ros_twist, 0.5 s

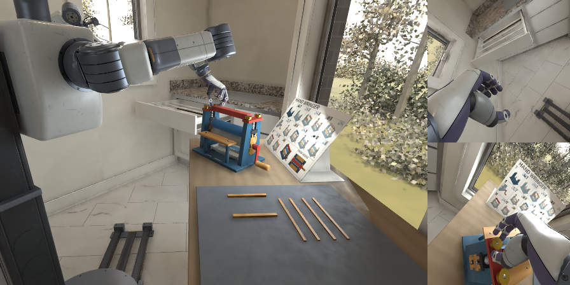R 667 -217 1056, -1 1 -100, 55 -83 -1, 28, tips 10 25 124, 25 70 126, 5 65 123, -10 42 57, -22 41 52. L 471 350 1220, 0 0 -100, -98 -20 0, 42, tips 15 -18 125, 21 -75 125, 4 -76 125, -12 -76 122, -27 -78 109. Base. Camera -302 -706 1258, 84 43 -35, 47 -88 4

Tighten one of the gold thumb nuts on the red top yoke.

right_twist: {linear: {x: 0.000, y: 0.000, z: 0.000}, angular: {x: 0.00, y: 0.00, z: 0.00}}
right_gripper: {position: 0.036}
right_thumb: {thumb_x: 0.005, thumb_y: 0.003, thumb_z: 0.002}
right_index: {index_x: 0.000, index_y: 0.000, index_z: 0.000}
right_middle: {middle_x: 0.001, middle_y: 0.003, middle_z: 0.003}
right_ring: {ring_x: 0.000, ring_y: -0.001, ring_z: 0.010}
right_little: {little_x: 0.000, little_y: -0.003, little_z: 0.011}
left_twist: {linear: {x: 0.000, y: 0.000, z: 0.000}, angular: {x: 0.00, y: 0.00, z: 0.00}}
left_gripper: {position: 0.042}
left_thumb: {thumb_x: 0.000, thumb_y: 0.000, thumb_z: 0.000}
left_index: {index_x: 0.000, index_y: 0.000, index_z: 0.000}
left_middle: {middle_x: 0.000, middle_y: 0.000, middle_z: 0.000}
left_ring: {ring_x: 0.000, ring_y: 0.000, ring_z: 0.000}
left_little: {little_x: 0.000, little_y: 0.000, little_z: 0.000}
cmd_vel: {linear: {x: 0.000, y: 0.000}, angular: {z: 0.000}}
